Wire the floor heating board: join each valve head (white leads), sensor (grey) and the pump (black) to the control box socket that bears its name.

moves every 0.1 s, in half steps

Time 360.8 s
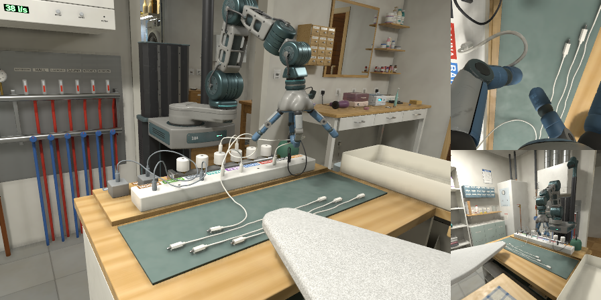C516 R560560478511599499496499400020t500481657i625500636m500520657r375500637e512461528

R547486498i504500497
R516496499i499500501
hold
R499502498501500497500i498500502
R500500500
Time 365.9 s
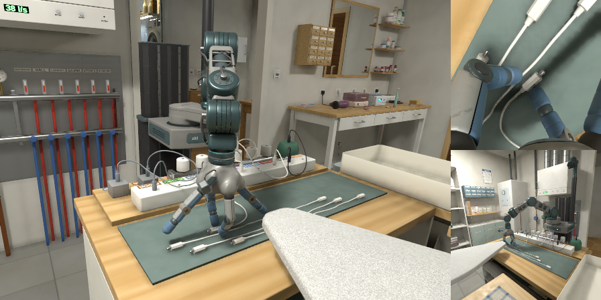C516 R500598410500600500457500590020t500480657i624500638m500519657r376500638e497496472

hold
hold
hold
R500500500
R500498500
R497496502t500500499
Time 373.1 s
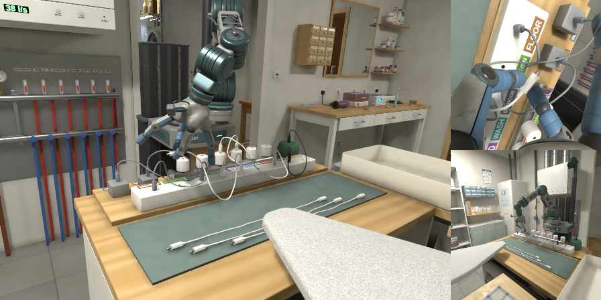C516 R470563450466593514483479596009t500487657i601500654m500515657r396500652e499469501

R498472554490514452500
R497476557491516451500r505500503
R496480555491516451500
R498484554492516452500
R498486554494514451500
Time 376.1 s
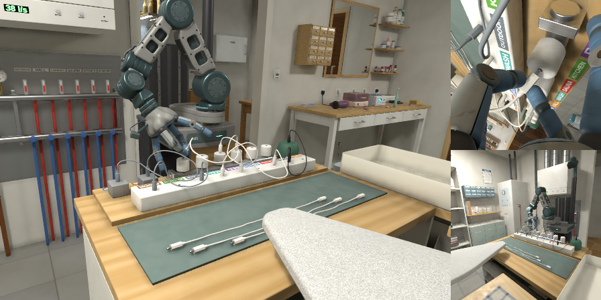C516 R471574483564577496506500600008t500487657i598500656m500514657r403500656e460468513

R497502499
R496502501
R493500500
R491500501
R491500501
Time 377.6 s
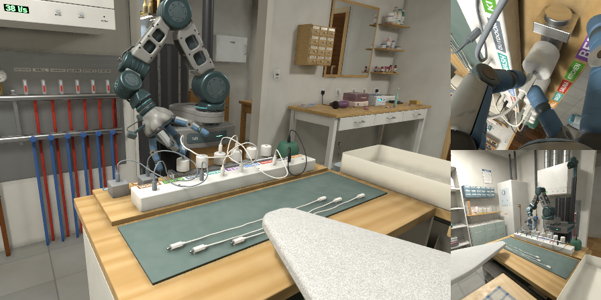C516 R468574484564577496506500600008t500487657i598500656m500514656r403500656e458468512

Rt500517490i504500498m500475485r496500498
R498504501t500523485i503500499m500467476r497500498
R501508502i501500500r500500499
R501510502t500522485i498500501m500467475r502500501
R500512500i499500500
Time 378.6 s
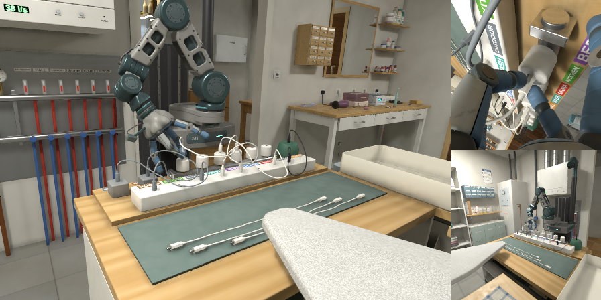C516 R468576484564577496506500600006t500489655i597500656m500513656r402500656e457469512

R497498499
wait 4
Rt500517490m500474483
Rt500506497m500491495
Rt500499500m500501500
Rt500497500m500503500
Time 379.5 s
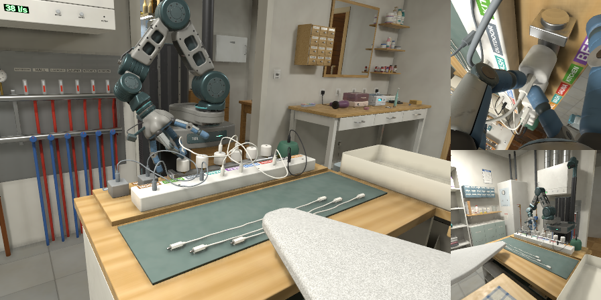C516 R468576484564577496506500600009t500487656i597500656m500515657r402500656e457469512

hold
hold
hold
hold
R500492500t500497501i513500493m500501501r487500493
R500460500t500496501i517500490m500502501r485500491
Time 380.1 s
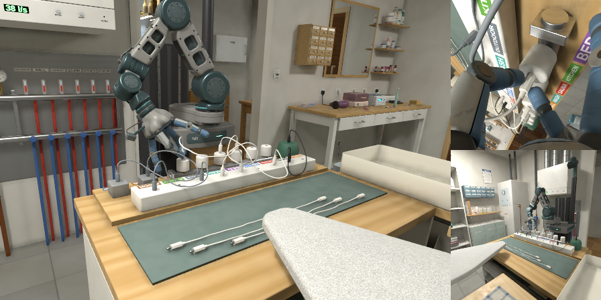C516 R468574484564577496506500600015t500484656i604500653m500518657r396500653e457468512

R502424499497498499500r485500491
R502400496494494502500t500498501i513500491r488500492
R503392493491488508500i511500491m500501500r489500491
R503398486489480519500i509500492
R507412478487474530500r494500495
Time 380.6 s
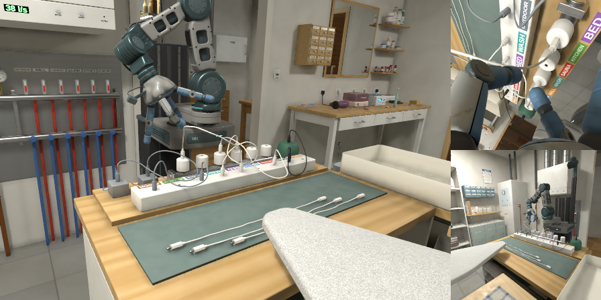C516 R468549481555584497495507600020t500481658i622500640m500519657r379500641e473460519

R509434470487472538500
R510456465487468542500r498500498
R511474459488466544500i501500499
R511488452491464544500
R512500439493460543500
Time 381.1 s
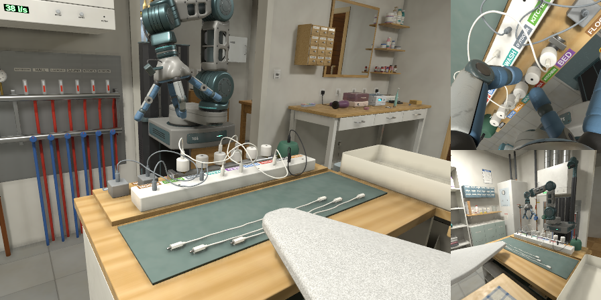C516 R469541471520598500462508592020t500481658i624500638m500519657r376500638e491459528

R515510428493456540500
R516524415494454530500
R516536405496456519500
R515546399498460511500e489520411
R512554399499466506500
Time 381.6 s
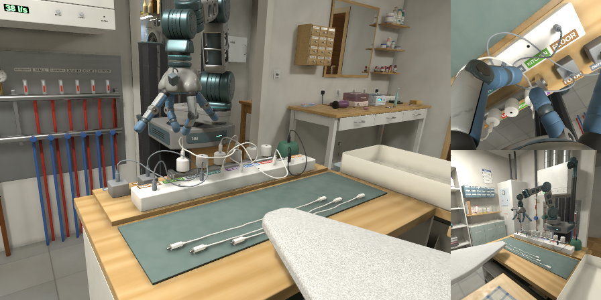C516 R473549447501600501429500571020t500481658i624500638m500519657r376500638e490461516

R514558402498472501500
R511560401497478499500
R512562403497484499500
R514564405497490502500
R512566406
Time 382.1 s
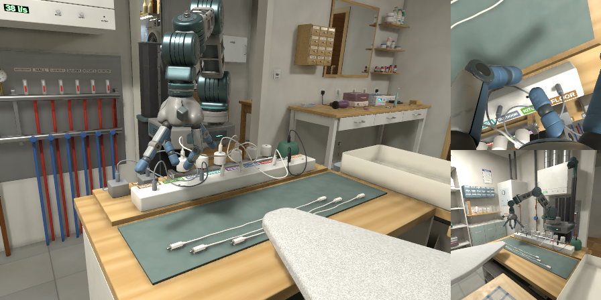C516 R476565422499600501419499559020t500481658i624500638m500519657r376500638e486472490

R509568405497504499500
R510568407497510499500
R511570409497516499500
R511572411497526499500
R509572420497534499500
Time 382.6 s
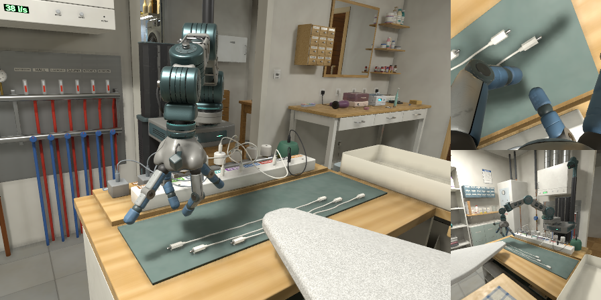C516 R479583398499600501429499570020t500481658i624500638m500519657r376500638e483491468

R506568441497536499500
R505560463497532499500
R501538483497520499500
hold
hold
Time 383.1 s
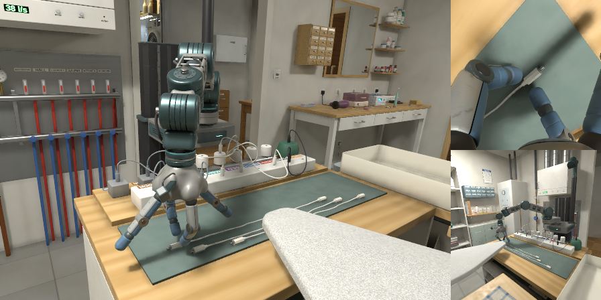C516 R480593392500600500443499582020t500481658i624500638m500519657r376500638e482504460

R500500500
hold
R495508503
R489518509
R489526512
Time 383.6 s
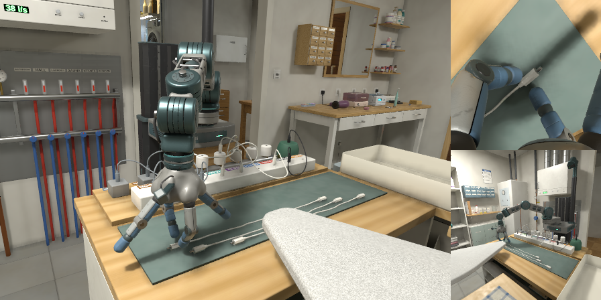C516 R478595393500600500443500582020t500481658i624500638m500519657r376500638e481504460

R496528508
R499520503
R500510500
hold
Rt500499500
hold
Rt500504500m500496500
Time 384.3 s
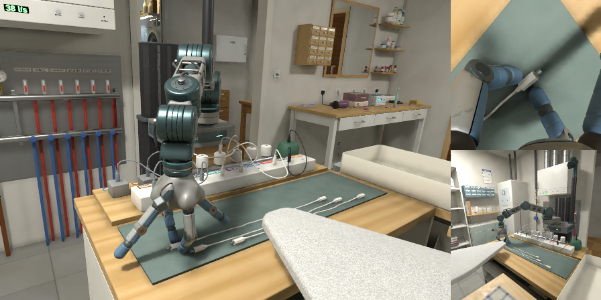C516 R478599393500600500443500582020t500481657i624500638m500519657r376500638e481505460

hold
Rt500505500m500496500
Rt500502499m500497499
Rt500503498i497500503m500496498r503500502
Rt500503498i495500504m500496498r504500504
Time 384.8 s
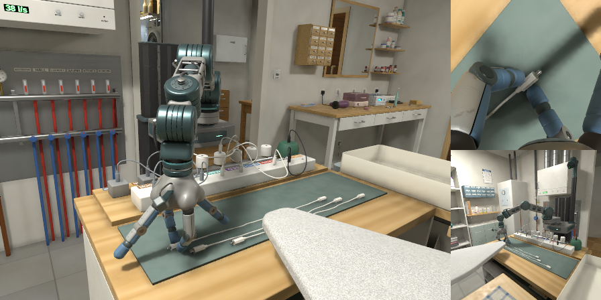C516 R478599393500600500443500582010t500485657i623500639m500514657r377500639e481505460

R500500500i495500504r506500505
Rt500502500i496500504r507500505
Ri493500505r505500504
Rr505500504
Ri497500502r504500503
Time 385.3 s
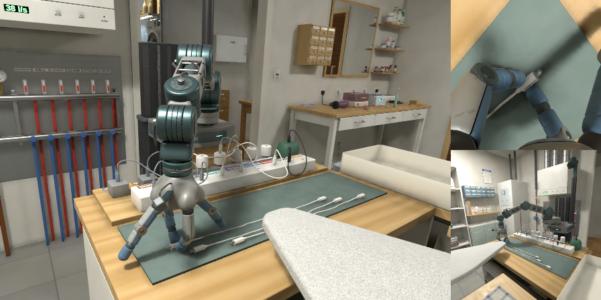C516 R478599393500600500443500582009t500486657i614500646m500514656r385500646e481505460

Ri497500502
R500498500
R500494500
R500482500
R500470500
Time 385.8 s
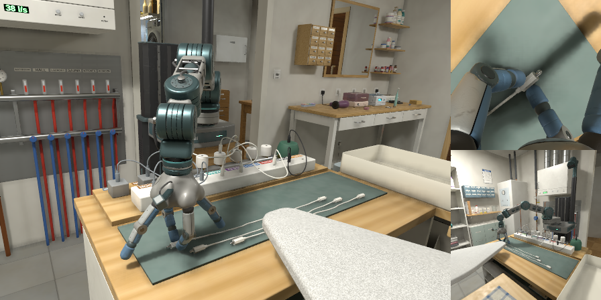C516 R478597393500600500443500582009t500486657i612500648m500514656r388500648e481504460

R499450503
R498426508502502499500
R495412525506506501500
R488416554512514504500
R484430578518522505500
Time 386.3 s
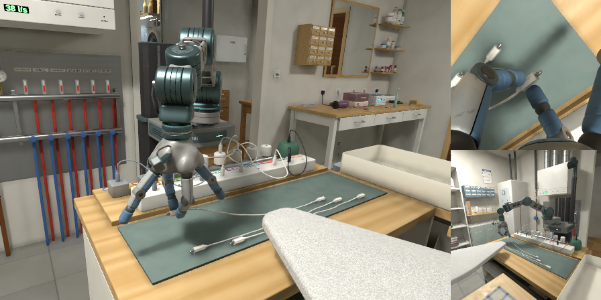C516 R477579399499600503447497585009t500486657i611500648m500514656r388500648e482493466

R480444593521526506500
R477458599523526506500
R478468604524528508500t500502499
R479480605524528511500
R479494605525528512500
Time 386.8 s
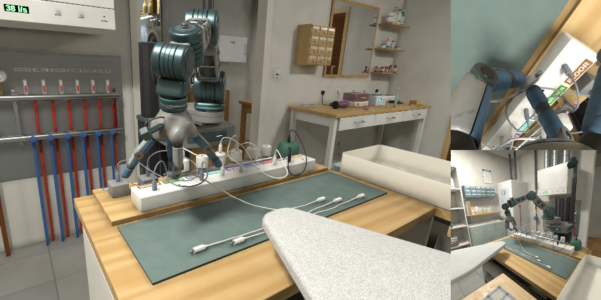C516 R471568425496598522470478593009t500486657i611500648m500514656r388500648e484480478

R480522590522524512500
R488556561516516509500
R493570533509508506500e506528487
R499564513m500498499
R499546503
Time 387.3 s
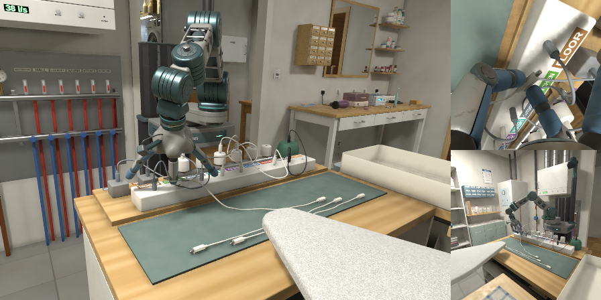C516 R468580440494594533484466593009t500486657i611500648m500514656r388500648e485483478

R498532501
R498522501
R499516503
R501512504498498504500
R502508503497496514500
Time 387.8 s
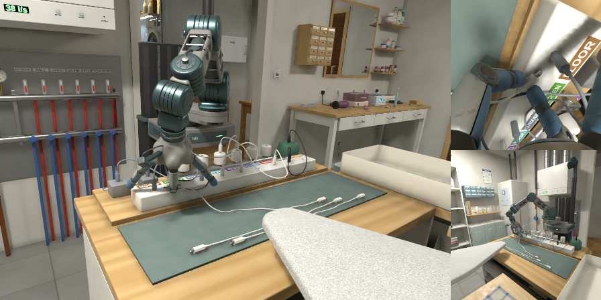C516 R468586440493594533483466593008t500487656i611500648m500514656r388500648e485485477

R505510504497492524500
R507510503495488532500
R508508504493484540500
R506508506492482546500
R506508506492482546500
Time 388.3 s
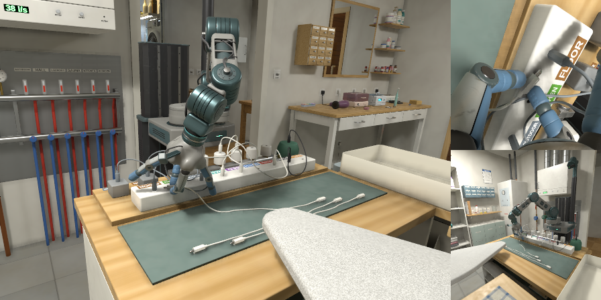C516 R469587440462589525483467593010t500487656i611500648m500515657r388500648e499486478

R505508504493484543500
R502506503495488532500
hold
R498498501
R499488498
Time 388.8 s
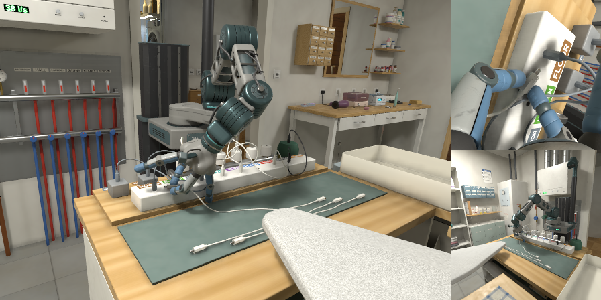C516 R469587441442579518483466593010t500486657i611500648m500515657r388500648e509490478

R501484497
R503488498
R502496499
hold
hold
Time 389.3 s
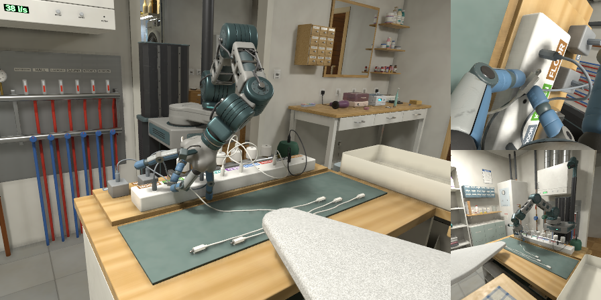C516 R469584440442579518483466593010t500486657i611500648m500515657r388500648e509489479

hold
R499484496495500482500t500504498i498500501m500492497r502500502
R502466492489500462500i494500504r506500504
R502456492485500452500i493500504m500492496
R506456491484500451500t500505498i493500504m500492496r503500502
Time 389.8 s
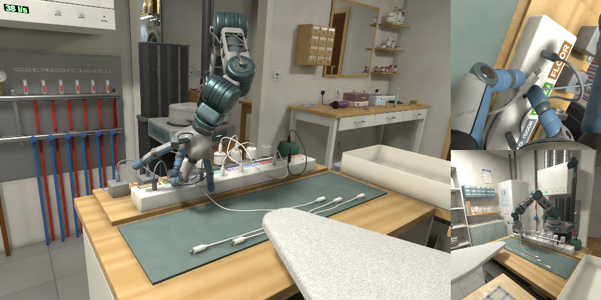C516 R470579439460591513477477594009t500486657i607500651m500514657r393500651e501479486

R509456489484500451500i492500504r503500502
R510454486485500452500r504500502
R523446480488500457500i495500503r502500501
R539442472491496465500r502500501
R563444465496486479500r503500501
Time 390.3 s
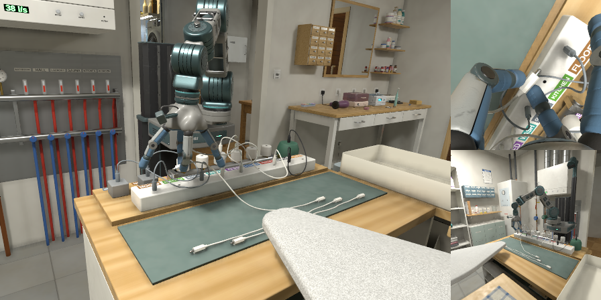C516 R477567434496600501471498596009t500486657i598500655m500514657r396500653e490470497

R584452464499474491500
R598462471499462496500
R602470483499454498500r504500502
R599474501500448500500
R596476515500442500500
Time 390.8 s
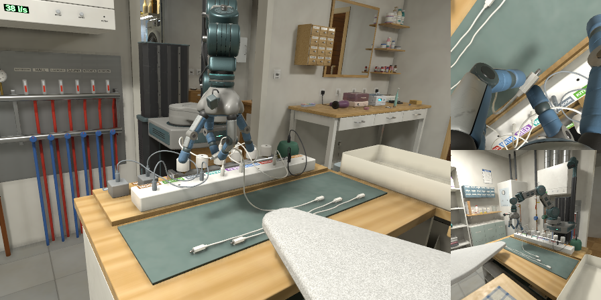C516 R501557428499600500439500579009t500486657i598500656m500514657r401500655e498470497

R593480525499436498500
R588482531501434497500
R585486535502432499500
R584488536500432500500
R583492539500432500500
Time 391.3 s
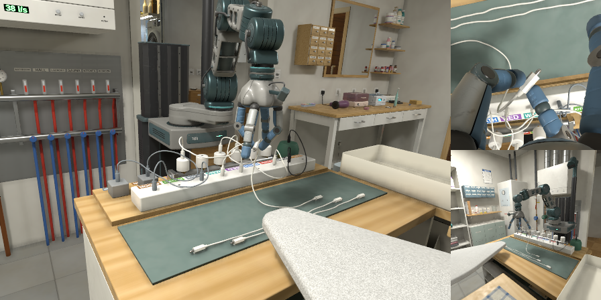C516 R525552436500600500405500530009t500486657i598500656m500514657r403500656e506468503

R581496542500432500500
R579500546502432499500
R578500552502430499500
R573498555500432500500
R572498558500434500500
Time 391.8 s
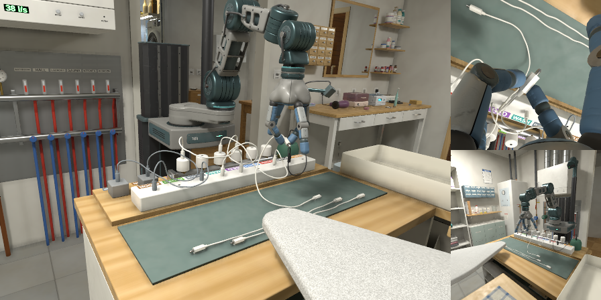C516 R546552448500600500406500467009t500486657i598500656m500514657r403500656e513467510

R574500564500436500500
R574500568502438499500
R571500575503446501500
R567502580503452505500
R561506584506458508500
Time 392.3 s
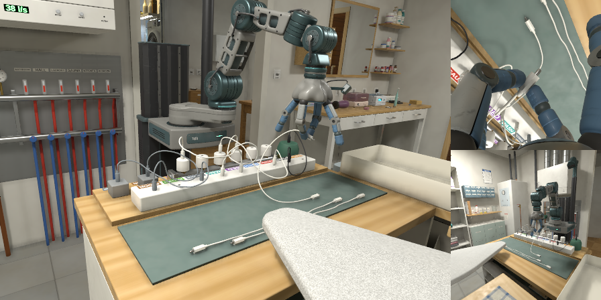C516 R565552467498600501435499424009t500486657i598500656m500514657r403500656e520466519

R557508589509462513500e545510535
R549508595511470517500
R542512599513478520500
R531516597515488526500
R524518594517496532500
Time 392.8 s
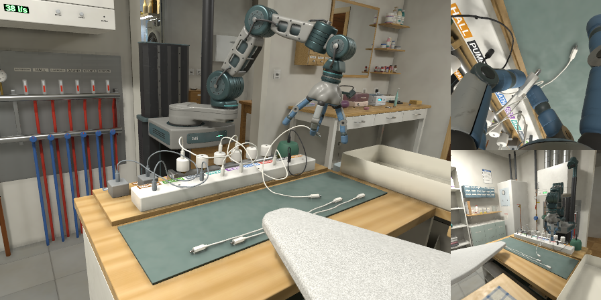C516 R576555492481598509456500410009t500486657i598500656m500514657r403500656e533470526

R517522592519500536500
R508528588519502536500
R496538584518502534500
R490548583515500531500
R486566569510500522500
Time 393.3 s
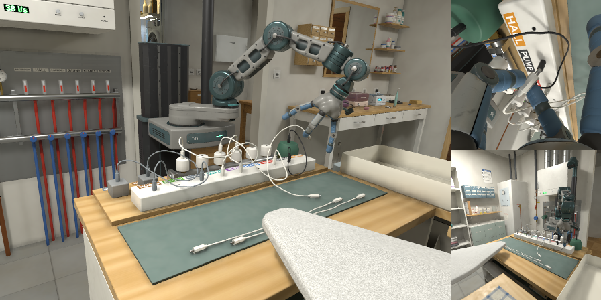C516 R577563516452585524456500410009t500486657i598500656m500514657r403500656e549482532

R485578550506500513500
R490576525
R497562509
R500534500
hold
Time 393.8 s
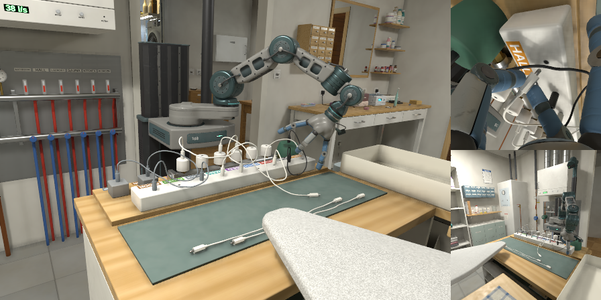C516 R575580523447581526456500410009t500486657i598500656m500514657r403500656e555491536

R500500500
hold
hold
R499500498
R499504498t500506497m500490495
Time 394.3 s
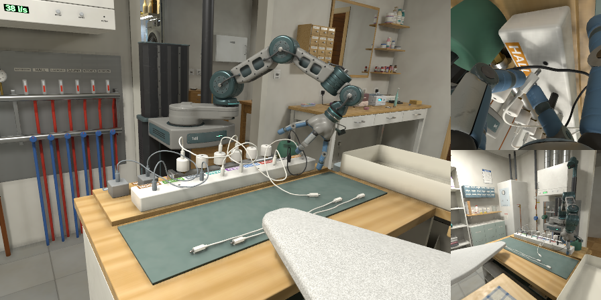C516 R575580523448581526456500410009t500486657i598500656m500514657r403500656e555491537

R501512497m500489495
R502516496t500507496
R504514495
R505508497m500489494
R502504499
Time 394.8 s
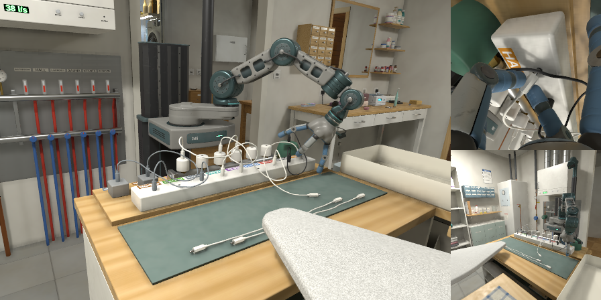C516 R576583523447581526456500410008t500487656i598500656m500514657r403500656e556493535

R503502498
R505500497498500497500
R509498496
R509498496497500495500
R508500494497500495500
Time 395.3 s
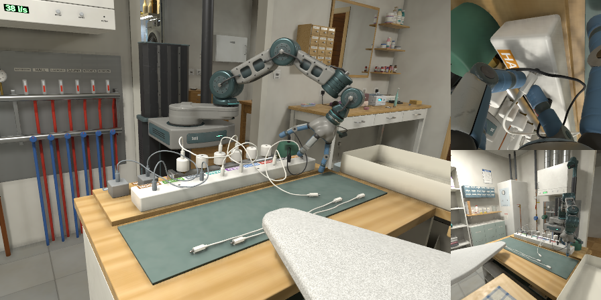C516 R577582522449582525456500410008t500487656i598500656m500514657r403500656e556493536

R507500496497500495500
R508500497
R509500496499500496500
R507500496499500496500
R503500498498500497500
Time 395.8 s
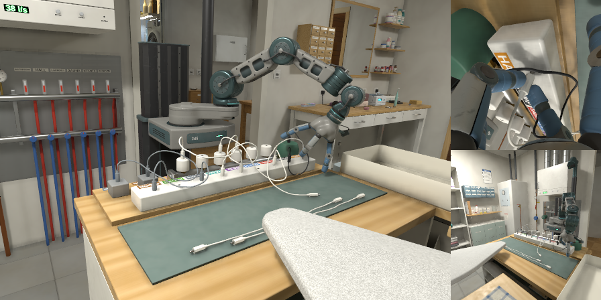C516 R579582521452584524456500410008t500487656i598500656m500514657r403500656e555492536

hold
hold
hold
hold
Rt500512493i503500498m500480488r497500498
R501502502t500520487m500469478r496500498
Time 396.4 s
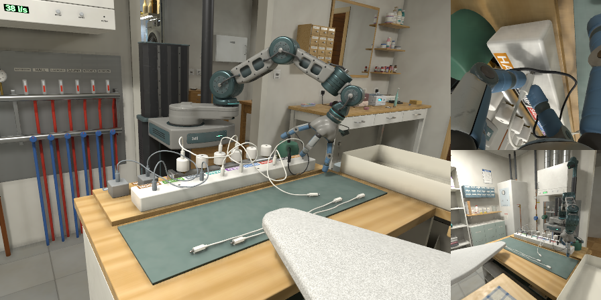C516 R579582521452585523456500410007t500487656i599500655m500513657r401500655e555492536

R501504502t500522486i501500499m500466475r498500499
R500508500r501500500
R500510500i498500501r502500501
R500512500r502500501
R500516500m500466475
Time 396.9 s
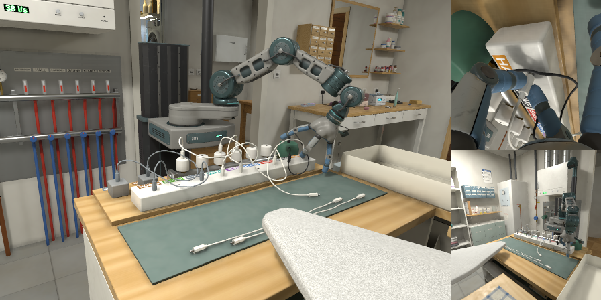C516 R579583521452585523456500410006t500488655i598500655m500513656r402500655e555492536

R500516500
R500516500
hold
R500504500
R502500499
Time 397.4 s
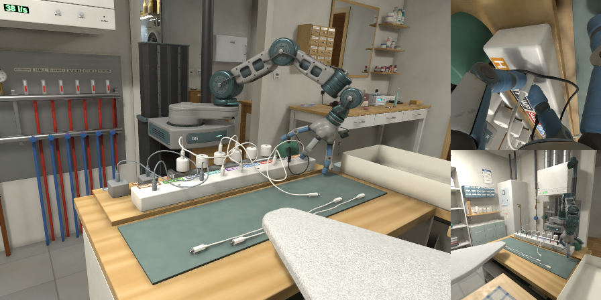C516 R579584521452585523456500410006t500488655i598500655m500513656r402500656e556493536

R502500499
hold
hold
Rt500519488i502500499m500469478r498500499
Rt500509495i511500494m500483489r488500493
Rt500497501i516500490m500500499r485500491
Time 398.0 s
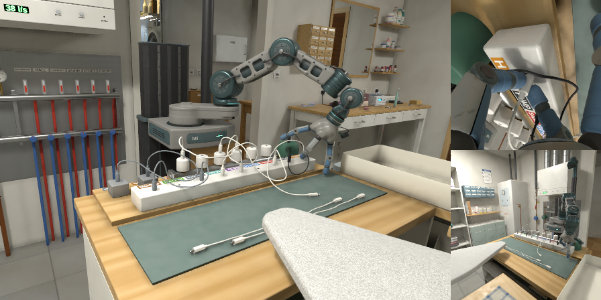C516 R579584521452585523456500410008t500487656i604500652m500514656r396500652e556493536

Rt500493502i520500487m500506501r480500487
R500500500t500492502i517500488m500507501r484500488
Ri511500491m500506501r488500491
Rt500498501m500502501
Rt500501500
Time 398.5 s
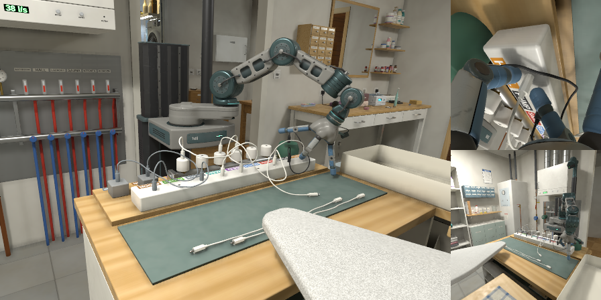C516 R579584521453585523456500410022t500479658i624500639m500520658r376500638e555493536

R500478500m500499500
R498440501499500498500
R500412500496500491500
R503400498492498481500
R511406491488496474500
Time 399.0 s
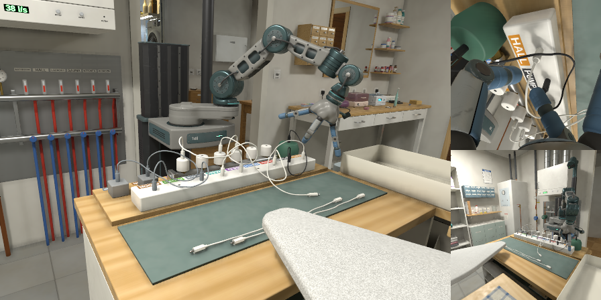C516 R580566521461590519457500410021t500481658i624500638m500520658r376500638e549482540

R517424479485496467500
R522448457485492462500
R523468434485484462500
R521486412486478468500
R516498401491472475500
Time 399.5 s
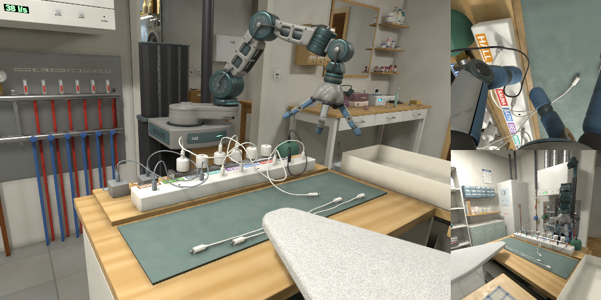C516 R586556504490599503470500405021t500481658i624500638m500520658r376500638e536471542

R506512397494468480500
R491528400497466485500
R476544406499466491500
R466556412498468494500
R459566424499472496500e496522450
